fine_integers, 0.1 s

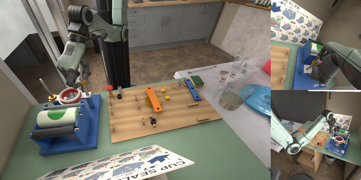R 384 -450 979, 2 -2 -100, 52 -86 2, 12, tips 22 34 129, 23 76 131, 8 54 76, -14 51 68. Camera 851 -519 1328, -57 44 -69, 62 79 -1
38416,-45004,97938,30060,8349,180,1151,2237,3448,12869,2349,7590,13058,800,5427,7555,-1361,5143,6780

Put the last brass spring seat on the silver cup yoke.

38454,-44930,95739,30271,8526,1903,0,2266,4103,12594,2494,6714,12692,802,5387,7577,-1356,5059,6827
